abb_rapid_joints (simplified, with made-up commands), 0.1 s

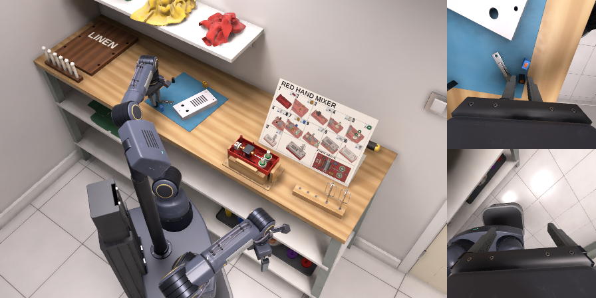R joints -41 -12 -21 108 -23 91 22, 295 -241 68, 0 0 -100, -1 -100 0, 110. L joints -19 -16 -79 77 -25 87 -116, 110 623 45, 0 0 -100, -78 -62 0, 23. Torso joints 298. Base. Camera 17 -838 1484, 17 60 -79, 95 -30 -2
T_ROB_R: MoveAbsJ [-41.1,-12.3,-20.7,107.5,-22.8,91.4,22.5], v10, fine, tool0;
T_ROB_R: g_MoveTo 110.0;
T_ROB_L: MoveAbsJ [-19.3,-15.5,-78.9,77.2,-24.5,87.1,-116.0], v10, fine, tool0;
T_ROB_L: g_MoveTo 23.0;
Set_torso [297.6];
Set_base [0.0,0.0,0.0];

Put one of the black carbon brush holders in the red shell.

T_ROB_L: MoveAbsJ [-19.0,-15.6,-78.7,77.9,-24.6,86.5,-115.9], v30, fine, tool0;
